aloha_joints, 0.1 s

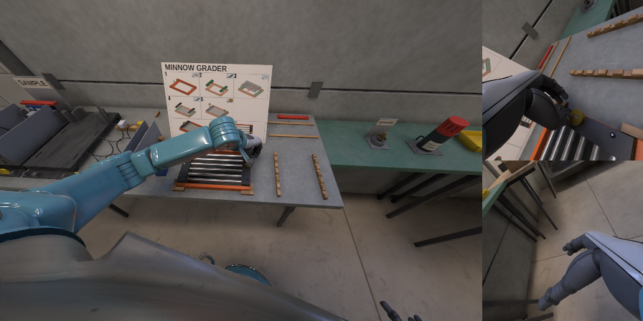R joints -29 73 -54 124 -49 -76 -132, 213 -398 783, 84 22 -49, -1 -91 -42, 96, tips 15 -12 123, 21 106 124, 4 106 125. L joints 48 33 -55 111 29 -77 40, 504 111 897, 2 1 -100, -94 34 -1, 27, tips 10 -34 122, 24 -75 126, 6 -76 126. Torso joints 320. Base. Head 18 52. Camera 137 25 1368, 58 19 -79, 32 -95 0
[0.843, 0.570, -0.955, 1.940, 0.506, -1.348, 0.692, 0.29, 0.010, -0.034, 0.122, 0.024, -0.075, 0.126, 0.006, -0.076, 0.126, -0.510, 1.283, -0.939, 2.156, -0.858, -1.318, -2.303, 1.00, 0.015, -0.012, 0.123, 0.021, 0.106, 0.124, 0.004, 0.106, 0.125, 0.320, 0.000, 0.000, 0.000, 0.323, 0.909]

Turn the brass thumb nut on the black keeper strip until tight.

[0.817, 0.590, -0.955, 1.998, 0.504, -1.369, 0.722, 0.48, 0.035, -0.014, 0.124, 0.024, -0.076, 0.126, 0.006, -0.076, 0.126, -0.514, 1.284, -0.941, 2.153, -0.864, -1.318, -2.294, 1.00, 0.015, -0.012, 0.123, 0.021, 0.106, 0.124, 0.004, 0.106, 0.125, 0.320, 0.000, 0.000, 0.000, 0.321, 0.909]
